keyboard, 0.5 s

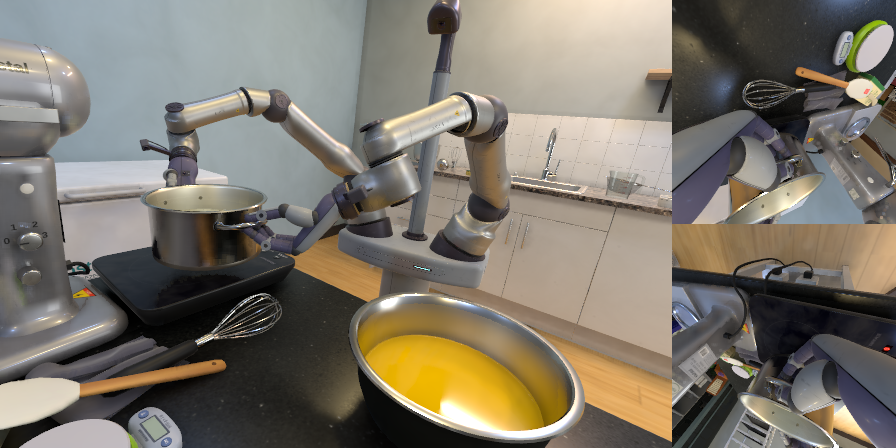R -342 171 727, 34 -15 -93, 6 99 -13, 0, tips 17 52 134, 24 64 138, 5 56 135, -12 59 134. L -128 172 555, -99 -14 4, 13 -99 -1, 0, tips 18 -50 135, 24 -67 139, 5 -55 137, -12 -59 133. Camera 1171, 3 29 96, 100 -9 0

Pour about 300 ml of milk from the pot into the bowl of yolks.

R> d93 r20 s45 q4 thumb -1 0 0 L> d106 r19 s29 q4
